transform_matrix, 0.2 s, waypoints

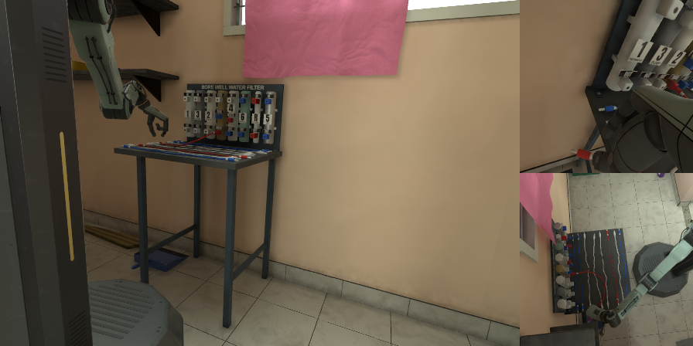R 780 256 769, 19 15 -97, 62 -78 0, 11, tips 20 35 148, 21 78 150, 8 52 89, -14 48 80. Base. Camera -565 -648 887, 95 23 -20, 24 -97 5
matrix: 0.759 0.624 0.185 0.780 0.607 -0.781 0.147 0.256 0.237 0.001 -0.972 0.769; gripper: 0.011; thumb: 0.020 0.035 0.148; index: 0.021 0.078 0.150; middle: 0.008 0.052 0.089; ring: -0.014 0.048 0.080
base: 0.000 0.000 0.000

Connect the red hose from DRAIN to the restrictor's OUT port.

matrix: 0.761 0.630 0.152 0.786 0.618 -0.776 0.126 0.261 0.197 -0.003 -0.980 0.742; index: 0.021 0.079 0.150; ring: -0.013 0.048 0.080
